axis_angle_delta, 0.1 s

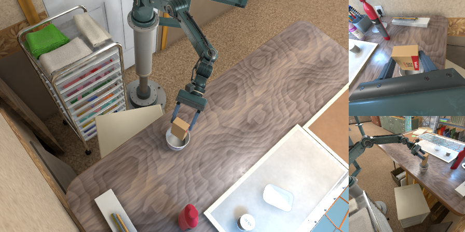R 716 237 1104, 82 -28 -50, -32 -95 0, 63. Camera 1165 149 2032, -46 5 -89, -7 99 10

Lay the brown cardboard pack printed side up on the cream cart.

position: 0.1 0.0 0.2; rotation: 0.26 -0.92 0.28 0.1; gripper: 6.1
